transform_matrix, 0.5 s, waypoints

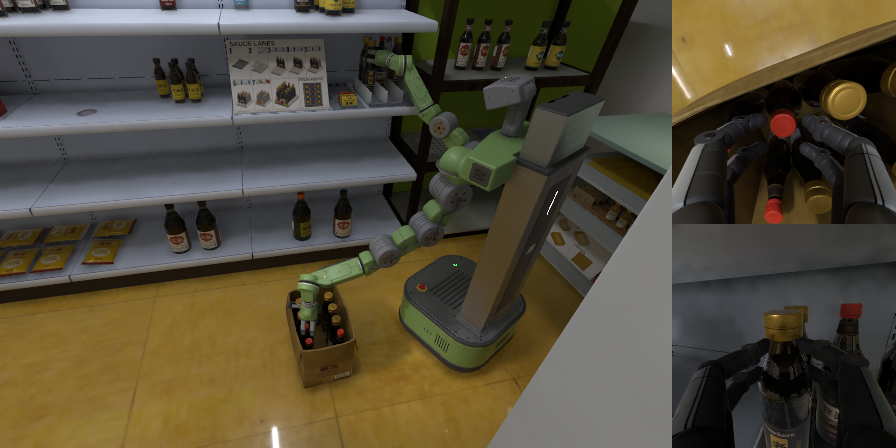R 853 -114 1106, 99 -16 1, -16 -99 -1, 25, tips 18 -20 145, 18 21 145, -18 34 146, -18 -32 146. L 282 664 248, 0 0 -100, 71 -70 0, 37, tips 19 27 147, 18 -27 147, -18 -27 147, -18 27 147. Base. Camera -497 1189 1489, 61 -51 -60, -62 -78 3
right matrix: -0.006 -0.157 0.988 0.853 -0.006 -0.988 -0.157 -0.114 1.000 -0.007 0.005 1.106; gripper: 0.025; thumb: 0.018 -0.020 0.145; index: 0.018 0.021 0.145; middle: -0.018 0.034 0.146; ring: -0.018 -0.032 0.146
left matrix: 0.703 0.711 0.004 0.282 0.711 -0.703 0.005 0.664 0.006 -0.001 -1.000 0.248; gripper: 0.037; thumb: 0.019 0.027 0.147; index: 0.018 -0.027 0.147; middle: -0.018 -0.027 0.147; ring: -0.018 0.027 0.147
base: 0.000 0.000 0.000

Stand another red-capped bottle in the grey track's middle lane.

right matrix: -0.006 -0.157 0.988 0.853 -0.006 -0.988 -0.157 -0.114 1.000 -0.007 0.005 1.105; gripper: 0.031; thumb: 0.018 -0.024 0.145; index: 0.018 0.024 0.146; middle: -0.018 0.037 0.146; ring: -0.018 -0.035 0.146
left gripper: 0.019; thumb: 0.019 0.017 0.147; index: 0.018 -0.019 0.147; middle: -0.018 -0.015 0.147; ring: -0.018 0.017 0.147
